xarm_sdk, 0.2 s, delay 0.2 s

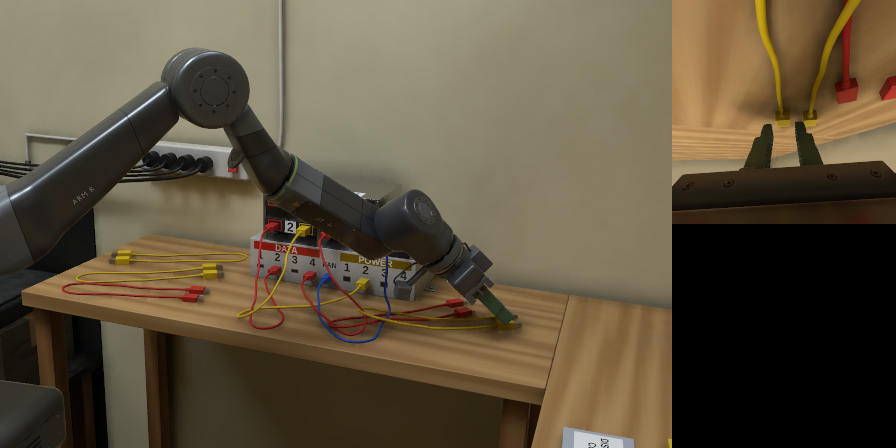R 478 -717 30, 25 -67 -70, 93 36 0, 26. Camera -706 -683 494, 94 19 -27, 20 -98 2
arm.set_servo_cartesian([478.3, -717.0, 29.7, -179.7, 45.8, 111.1])
arm.set_gripper_position(200)

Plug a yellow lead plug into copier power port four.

arm.set_servo_cartesian([478.2, -716.6, 16.2, -179.7, 45.8, 111.2])
